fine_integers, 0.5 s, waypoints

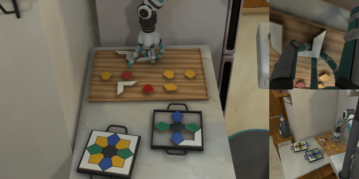R 611 -113 23, -3 1 -100, -88 47 4, 37, tips 0 -27 146, 113 -36 129, 15 22 147, -15 20 146, -108 -35 133. Base. Camera 347 1320 1138, 17 -72 -67, -98 -20 -4
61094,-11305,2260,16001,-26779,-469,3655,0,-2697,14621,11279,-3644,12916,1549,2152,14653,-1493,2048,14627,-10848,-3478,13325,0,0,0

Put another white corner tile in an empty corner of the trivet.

61104,-11316,2287,16004,-26784,-465,1373,0,-1775,14457,10679,-3444,13416,1088,1485,14504,-1141,1624,14480,-10754,-3535,13420,-36,-26,0
